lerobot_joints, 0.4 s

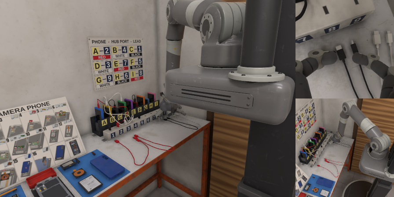R joints 35 68 0 100 9 -24 82, 581 -372 805, 42 -32 -85, -43 -89 13, 27, tips 0 -26 158, 30 124 157, 0 24 160, -30 125 157. Torso joints 925. Base. Camera -153 535 1267, 68 -68 -27, -72 -70 -4
{"j1.pos": 34.7, "j2.pos": 68.4, "j3.pos": -0.4, "j4.pos": 100.0, "j5.pos": 9.0, "j6.pos": -23.8, "j7.pos": 82.0, "grip.pos": 18, "thumb_x.pos": 0.0, "thumb_y.pos": -26.2, "thumb_z.pos": 157.9, "index_x.pos": 30.3, "index_y.pos": 124.4, "index_z.pos": 156.7, "middle_x.pos": 0.0, "middle_y.pos": 24.1, "middle_z.pos": 159.9, "ring_x.pos": -30.3, "ring_y.pos": 125.0, "ring_z.pos": 156.5, "t1.pos": 924.5, "forward.pos": 0.0, "left.pos": 0.0, "turn_left.pos": 0.0}

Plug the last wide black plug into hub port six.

{"j1.pos": 34.8, "j2.pos": 70.7, "j3.pos": -0.3, "j4.pos": 98.1, "j5.pos": 9.3, "j6.pos": -24.5, "j7.pos": 82.0, "grip.pos": 18, "thumb_x.pos": 0.0, "thumb_y.pos": -26.2, "thumb_z.pos": 157.3, "index_x.pos": 30.3, "index_y.pos": 124.0, "index_z.pos": 156.9, "middle_x.pos": 0.0, "middle_y.pos": 23.7, "middle_z.pos": 159.8, "ring_x.pos": -30.3, "ring_y.pos": 125.5, "ring_z.pos": 155.8, "t1.pos": 924.6, "forward.pos": 0.0, "left.pos": 0.0, "turn_left.pos": 0.0}
